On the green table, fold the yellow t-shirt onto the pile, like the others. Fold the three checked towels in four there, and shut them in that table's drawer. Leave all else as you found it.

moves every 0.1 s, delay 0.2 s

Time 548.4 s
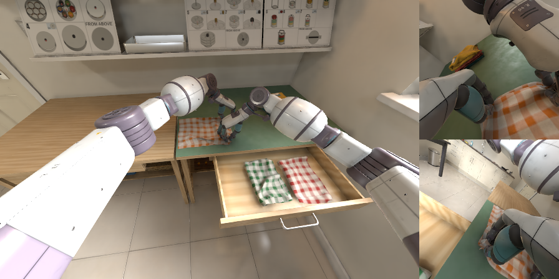C546 R525631380493600499401493489002t522548651i530569653m506572653e624591302 L524632418497600500402497479000t522447650i530428654m506429653e444566320 E491546

R499491500500499500500t501510497m500497499 L498491500500500501500t501493498i499509497m500502499
R499489500i500493498 L498488500t501492498i499509497
R498489500500500499500 L498487499m500501500
R497489500t501511497m500497499 L496487500m500501500
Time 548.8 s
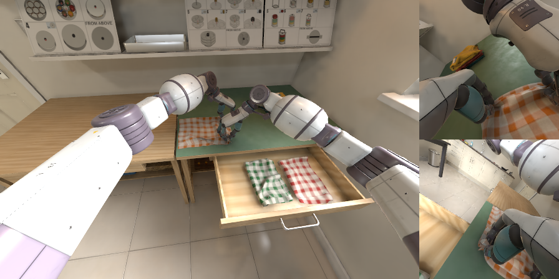C546 R524629380493600499401493489001t522549651i530569653m506571653e625590302 L523630418496600499402496479000t522448650i530430654m506432652e443565320 E491546

R495489500500500499500 L495488500500500499500t501491497i500510497m500502500
R495489500500500498500i499492497 L494488500
R494490500500500498500t501511496m500496499 L493488500500500499500
R494491500500500498500i499491497 L493489500500500499500t502491497i499510497m500502500
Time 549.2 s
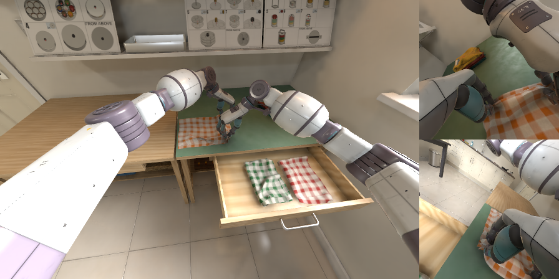C546 R523624380494600499401494489000t522549652i530569654m506570653e624588304 L521624418496600500402496479000t522447651i530430654m506433652e440562320 E491546

R494493500t501512496 L493491500500500498500i499507497
R495493500501500498500 L494493500
R496496500 L495495500500500499500t501505503i500501501m499499502
R498498500 Lt501504503i500502501m499502502
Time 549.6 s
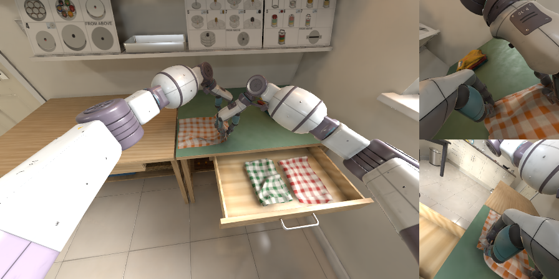C546 R521620380497600499401497489000t522549652i529569654m506570654e622586306 L519620418498600500402498479000t521445650i530434654m506434653e436561320 E491546

Lt501502502i500503500
Lt501498501i500506499m500505500
R500500500 L500500500t501495500m500505499
Lt501496500m500501500
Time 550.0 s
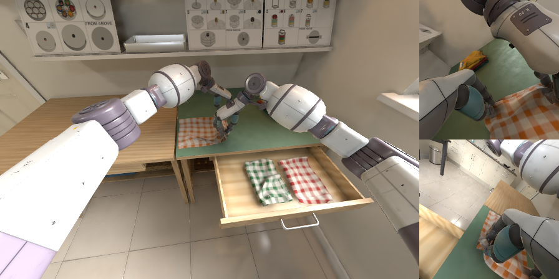C546 R520618380498600500401498489000t522549652i529569654m506570654e621586307 L517618418499600500402499479000t520449653i530434655m505435655e435561320 E491546

Lt502492498i499506498m501503499
Lt502485495i499511496m501505498
Lt503481493i499513495m501507497
Li499513495
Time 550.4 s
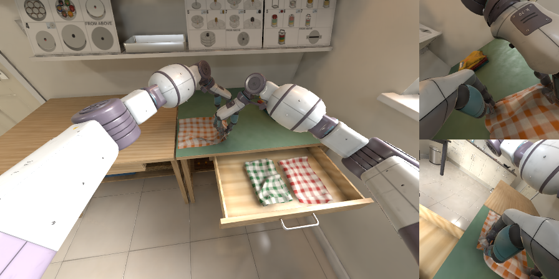C546 R520618380498600500401498489000t522549652i529569654m506570654e621586307 L517618418499600500402499479000t520448654i530435655m506438655e435561320 E491546

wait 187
L501500500500500501500t503485494i499511495m500505497
L502500500500500502500t502490496i499508497m500502498
L502500500499500503500t501501499i499499499m500496499
L502500500499500503500t501501500i499500500m500497500
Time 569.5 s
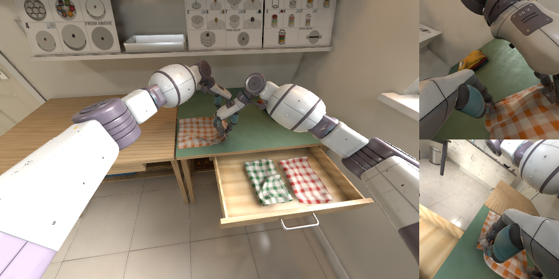C546 R520618380498600500401498489000t522549652i529569654m506570654e621586307 L518618418498600500402498479000t520447653i530436655m506439654e435561320 E491546

L503500501499500503500t501504500i500497499m500494500
L503500500499500504500t501502501i500499500m500497501
L503500500499500504500t501505500i500496499m500495500
L503500501499500504500t501502500i500498500m500498500
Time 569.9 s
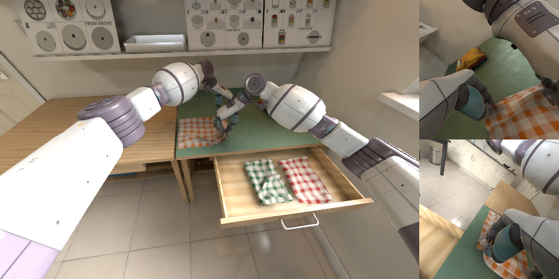C546 R520618380498600500401498489000t522549652i529569654m506570654e621586307 L518618418494600498403493479000t520450653i530434655m506434654e438559321 E491546

L503501501499500504500t501505500i500495500m500495500
L504501500500500505500t500501500i500499500m500499500
L503502500500500505500t500504500i500496500m500496500
L503501500499500504500t500501500i500499500m500499500
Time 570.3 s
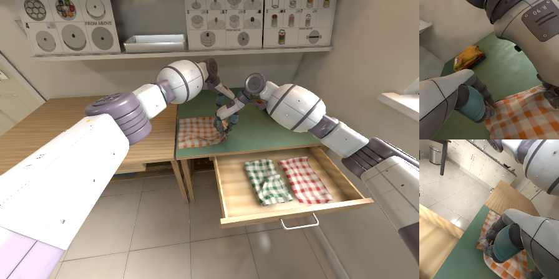C546 R519618380498600500401498489000t522549652i529569654m506570654e621586307 L519619418488599497403487479004t521454653i530430654m506430654e443557322 E491546

L503501501499500504500t500505500i500495500m500495500
L503501501499500504500t500502500i500499500m500499500
L502501500499500503500t500505500i500496500m500496500
L502501500500500503500t500501500i500499500m500499500
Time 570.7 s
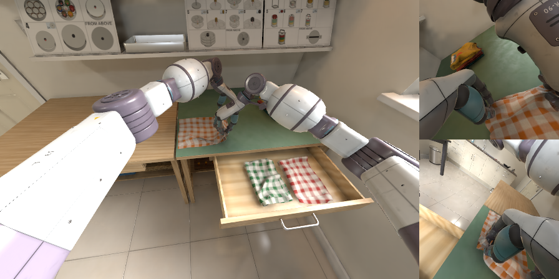C546 R520618380498600500401498489000t522549652i529569654m506570654e621586307 L520619418481598496404481479010t521457653i530427654m506426654e449555322 E491546

L501502501500500503500t500504500i500495500m500496500
L502502500499500503500t500506500i500493500m500493500
Lt500510500i500490500m500490500
Lt500511500i500489500m500489500
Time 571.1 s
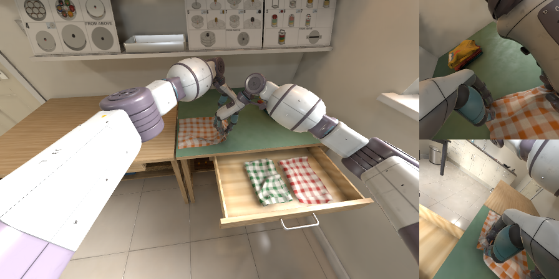C546 R520618380498600500401498489000t522549652i529569654m506570654e621586307 L521620418477597495405477479017t521461653i530423654m506423654e453554322 E491546

Lt500512500i500489500m500489500
Li500492500m500492500
hold
hold
